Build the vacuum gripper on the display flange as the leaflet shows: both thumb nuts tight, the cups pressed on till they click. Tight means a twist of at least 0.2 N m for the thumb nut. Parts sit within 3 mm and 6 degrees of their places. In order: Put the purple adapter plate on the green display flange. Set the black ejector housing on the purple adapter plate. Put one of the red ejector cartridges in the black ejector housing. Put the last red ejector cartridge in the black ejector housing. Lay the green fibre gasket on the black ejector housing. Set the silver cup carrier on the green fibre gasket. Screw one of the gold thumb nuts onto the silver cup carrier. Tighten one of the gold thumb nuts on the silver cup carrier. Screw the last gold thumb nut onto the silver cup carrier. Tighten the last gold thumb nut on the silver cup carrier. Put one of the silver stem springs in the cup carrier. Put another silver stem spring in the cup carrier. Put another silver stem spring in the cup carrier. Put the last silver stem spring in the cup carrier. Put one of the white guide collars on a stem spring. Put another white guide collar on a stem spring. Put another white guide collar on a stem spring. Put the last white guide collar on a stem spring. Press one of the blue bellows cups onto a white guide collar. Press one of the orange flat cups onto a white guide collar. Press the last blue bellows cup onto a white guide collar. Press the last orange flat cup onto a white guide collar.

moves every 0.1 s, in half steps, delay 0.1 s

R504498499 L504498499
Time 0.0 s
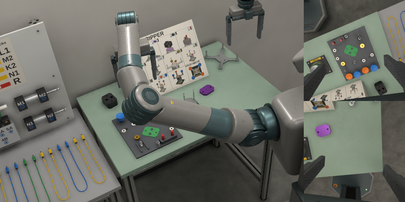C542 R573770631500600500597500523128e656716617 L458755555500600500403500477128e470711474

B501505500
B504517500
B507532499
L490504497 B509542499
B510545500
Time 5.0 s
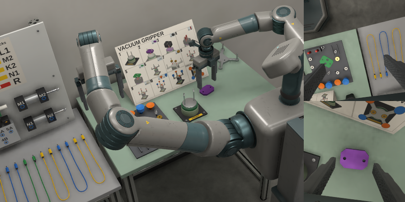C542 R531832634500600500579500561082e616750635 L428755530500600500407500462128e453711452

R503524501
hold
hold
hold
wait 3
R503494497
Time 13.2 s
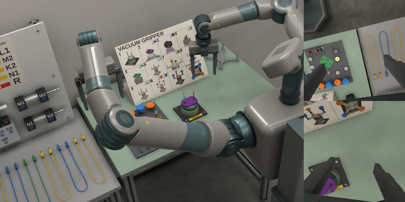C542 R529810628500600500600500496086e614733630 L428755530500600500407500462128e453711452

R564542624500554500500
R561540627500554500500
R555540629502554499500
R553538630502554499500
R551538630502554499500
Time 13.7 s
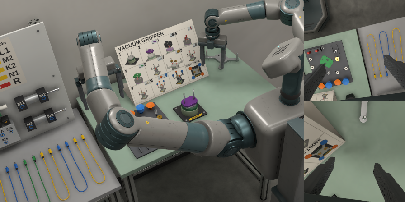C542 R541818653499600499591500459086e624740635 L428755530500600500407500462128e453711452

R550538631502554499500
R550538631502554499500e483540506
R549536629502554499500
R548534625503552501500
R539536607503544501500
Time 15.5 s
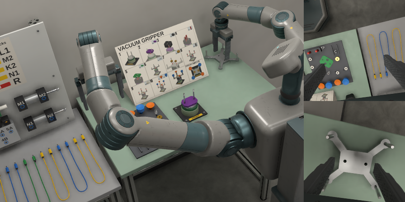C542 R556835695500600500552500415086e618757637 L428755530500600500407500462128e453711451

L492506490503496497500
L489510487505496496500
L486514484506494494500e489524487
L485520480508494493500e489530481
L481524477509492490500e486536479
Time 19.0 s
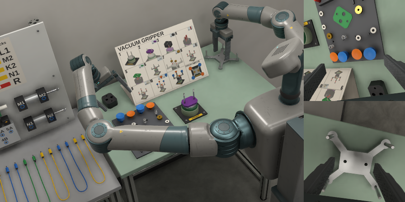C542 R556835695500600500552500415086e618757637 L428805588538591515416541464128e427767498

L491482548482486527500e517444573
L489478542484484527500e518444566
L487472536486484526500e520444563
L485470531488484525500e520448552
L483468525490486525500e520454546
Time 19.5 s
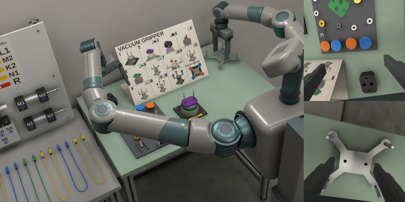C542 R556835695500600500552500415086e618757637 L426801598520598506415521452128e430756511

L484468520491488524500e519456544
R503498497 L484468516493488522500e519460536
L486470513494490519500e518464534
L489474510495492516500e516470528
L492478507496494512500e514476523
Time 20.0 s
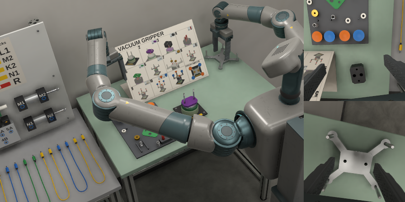C542 R556835695500600500552500415086e618757637 L422796602505600501417505444128e433747518

L495482504497494510500
L496486501
hold
hold
hold
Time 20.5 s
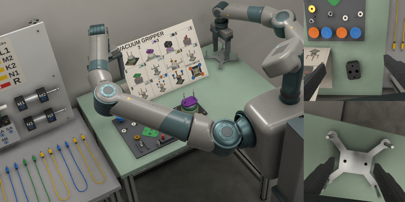C542 R556835695500600500552500415086e618757637 L420793603500600500419500441128e435743520

hold
hold
L506496498
L508494497
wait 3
L496518512
L488542527500500500460
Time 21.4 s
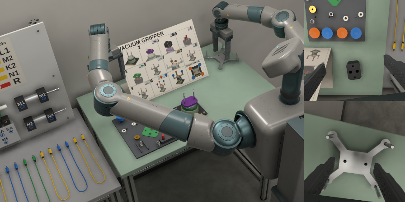C542 R556835695500600500552500415086e618757637 L421793603500600500419500441128e435743520

L478574548500500500460
L470594561501500502460
L467608569501500502477e522548581
L465612571e528552588
L465610571e536554593
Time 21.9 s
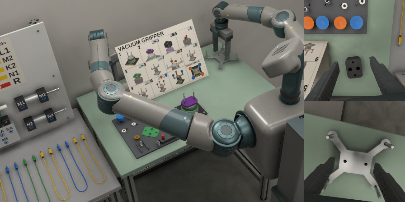C542 R556835695500600500552500415086e618757637 L416807612500600499419500441067e437749530

L468604566
L475590551
L485572531
L494544513
L499522503
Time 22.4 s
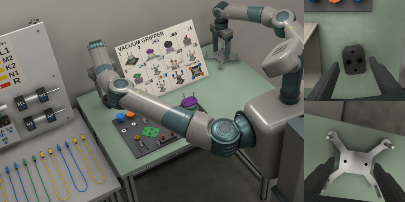C542 R556835695500600500552500415086e619757637 L410827624501600499419500441067e443759545

hold
hold
hold
hold
hold
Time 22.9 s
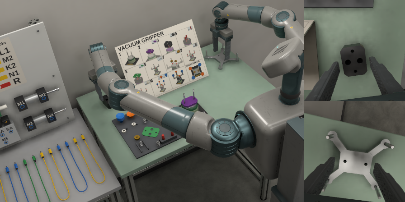C542 R556835695500600500552500415086e619757637 L410830625500600500419500441067e443761545

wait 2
L506506498
L505518496
L505532496
L505538496
L506534498
L504524499
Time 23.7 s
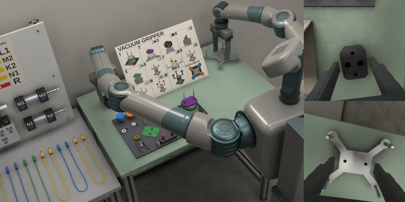C542 R556835695500600500552500415086e619757637 L410835625500600500419500441067e442763545

L504514499
hold
hold
L503496497502500499460
L503496497502500499460
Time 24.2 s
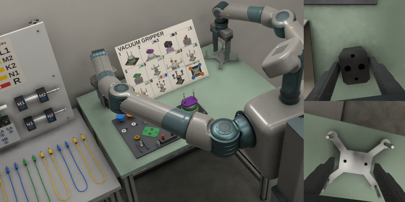C542 R556835695500600500552500415086e619757637 L410838625500600500419500441067e442765545

L503496497500500500460
L503496497500500500490
L505492496500502500490
L513474487500508500490
L525450474500518500500e487470475
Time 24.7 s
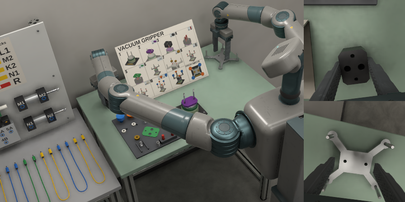C542 R556835695500600500552500415086e619757637 L410838625500600500419500441056e442765544

L545426453500534500500
L565412431500550500500
L579408418500562500500
L589408414499570498500
L602412427499576498500e479464427
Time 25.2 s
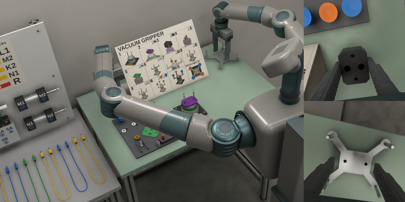C542 R556834695500600500552500415086e619757637 L419826615499600501407499462056e435758531

L616418443499580498500e489464451
L630428466497580499500
L638438484497578499500
L646450505497574499500
L646460519499570498500e524478557
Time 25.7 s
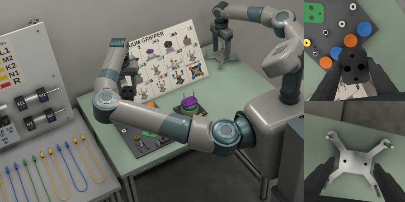C542 R556834695500600500552500415086e618757637 L441811605500600501401499515056e433751520

L648466529500568500500e530478570
L648470536500568500500e538474580
L648472538500568500500e545474586
L647472540500568500500
L645474539499566498500
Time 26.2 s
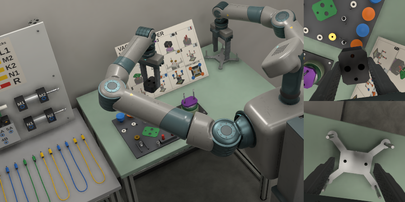C542 R556835695500600500552500415086e618757637 L469805611500600500419499559056e438746532

L637474535500562500500
L615478528499552498500
L588482521500540500500e540488556
L553488513502526499500
L528492507
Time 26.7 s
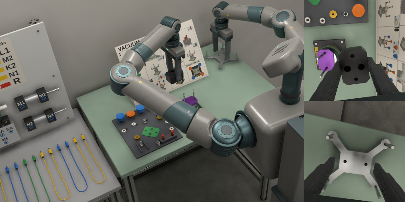C542 R556835695500600500552500415086e618757637 L495801618500600500449500586056e448743547

hold
hold
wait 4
L499498498
hold
hold
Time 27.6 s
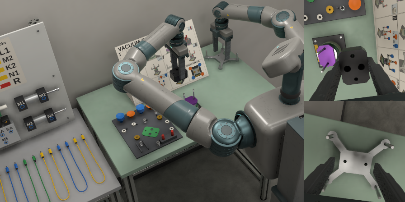C542 R556835695500600500552500415086e618757637 L498800619500600501454499589056e449742549

L501496497
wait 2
L511496477
L521496457498500501500
L533498431
L541498418
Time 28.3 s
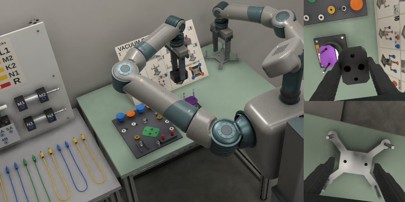C542 R556835695500600500552500415086e618757637 L499801616500600501454499589056e449742548

L542498414e484494472
L540498419e484492472
L531504436e489496481
L523510456e492502490
L515514476
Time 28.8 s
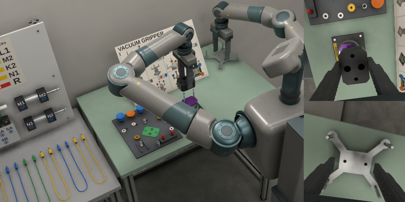C542 R556834695500600500552500415086e618757637 L506801601499600500454499589056e445740542

L509514489
L504516494
L503518497
L501526497
L502536499
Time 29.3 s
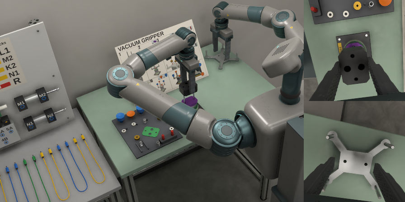C542 R556835695500600500552500415086e618757637 L507805598500600500454500589056e445742542

L501548497500498500500
L501554496
L501554496
L501548496500500500500
L501540496
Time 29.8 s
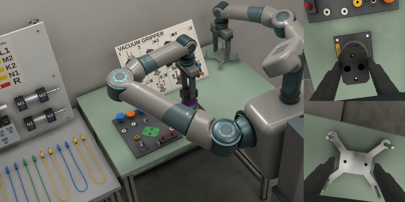C542 R556835695500600500552500415086e618757637 L508814598500600500454500589056e444747542

L501528496
L501516496
hold
hold
hold
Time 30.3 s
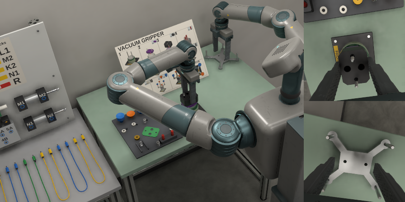C542 R556835695500600500552500415086e618757637 L508821598500600500454500589056e443751543

L501498496500500500510
L501498496500500500508
hold
hold
L502494499
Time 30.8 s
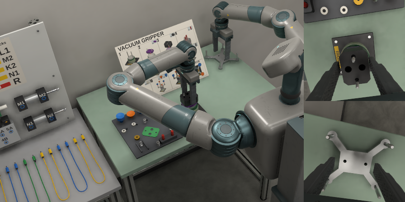C542 R556834695500600500552500415086e618757637 L507821598500600500454500589064e443751543

L502472499e504482501
L501444496e504468494
L492414484e499454479
L480400467e490452459
L458416438
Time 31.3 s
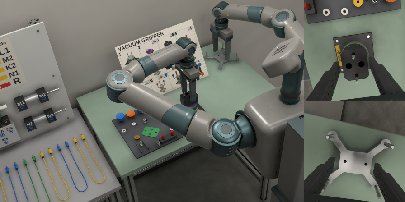C542 R556835695500600500552500415086e618757637 L507814598500600500454500589064e443747542

L443446414500500500460
L428490396498500501460
L426518390498500501463
L424538389
L426546390
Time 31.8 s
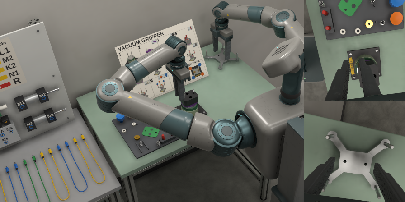C542 R556834695500600500552500415086e618757637 L496805582500600501454500589022e435745523

L426548390e463550363
L429550391
L436558400
L445566415498498501500
L463570443
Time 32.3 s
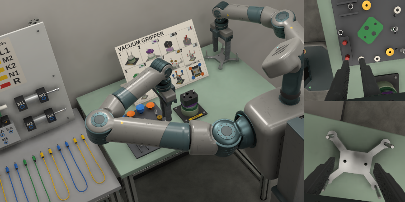C542 R556835695500600500552500415086e618757637 L481815560500600500454500589023e427756495

L481562469
L494542487
hold
hold
hold
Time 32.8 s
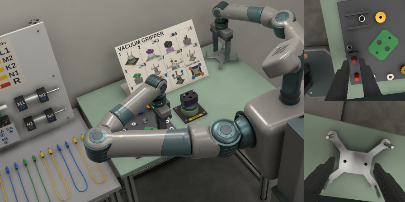C542 R556835695500600500552500415086e618757637 L476826553500600499453501588023e427763484

hold
L503512497
L503524497
L503530497
L501526497502500499500
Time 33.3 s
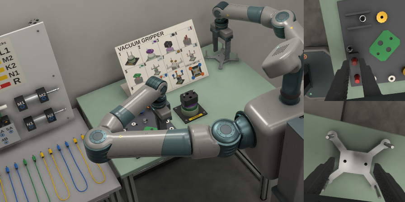C542 R556835695500600500552500415086e618757637 L476829553500600499453500588023e427763484

L501516497
hold
hold
hold
L502498499500500500478
hold
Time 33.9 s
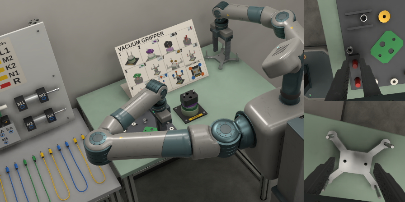C542 R556835695500600500552500415086e618757637 L475832553500600500453500588023e426765483

hold
hold
L502494499
L504474501
L506450506
L524430526e501464546
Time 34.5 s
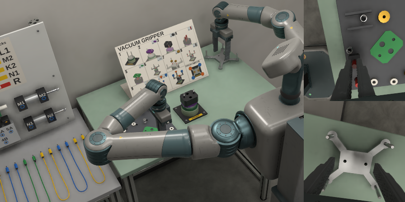C542 R556835695500600500552500415086e618757637 L475831553501600500453500588011e426765483

L541424551e503452583
L558426575e509444618
L568430587e519440633
L572434592
L574434593
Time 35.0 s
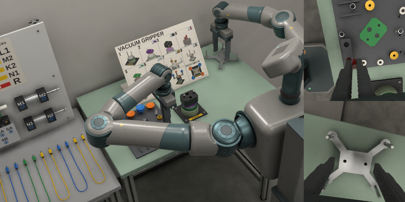C542 R556835695500600500552500415086e618757637 L483818563500600500453500588011e428756499

L574434593
L574434593502502499500
L572434593
L572436593
L569452590e559458604
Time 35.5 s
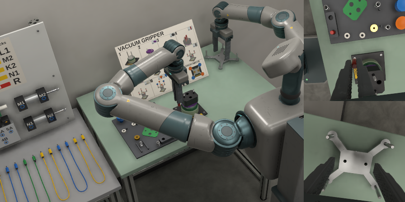C542 R556835695500600500552500415086e618757637 L497805582500600500454501589011e435745524

L565476579
L547506556
L528526531
L510528511
L503518501
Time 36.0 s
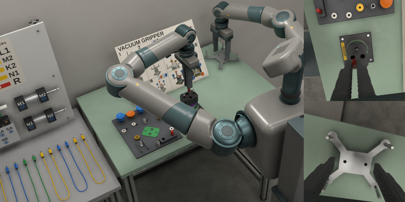C542 R556835695500600500552500415086e618757637 L508801596500600500454500589011e445740540

hold
hold
hold
L493502511
L486504522499500503500
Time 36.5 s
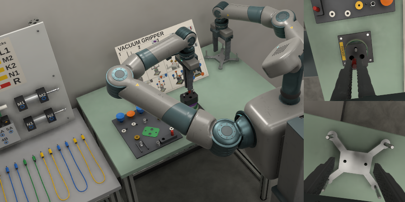C542 R556834695500600500552500415086e618757637 L508803597501600500454500589011e444741541

L484510527
L488514521
L494516513
L499516504
L502518499
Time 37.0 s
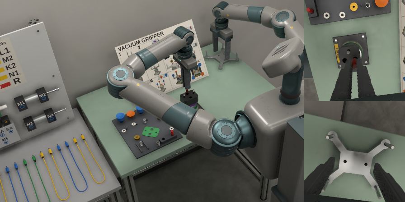C542 R556835695500600500552500415086e618757637 L506806601500600499454500589011e445743542

L501520497
L501530497
L502540499
L501542497e498520505
L501536497500500500500
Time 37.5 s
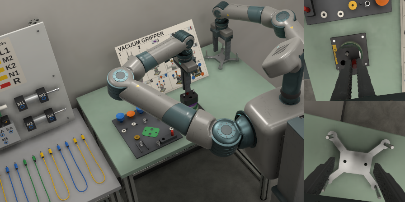C542 R556835695500600500552500415086e618757637 L506811601500600500454500589011e444746543

L501520497
hold
hold
hold
L501500497500500500510
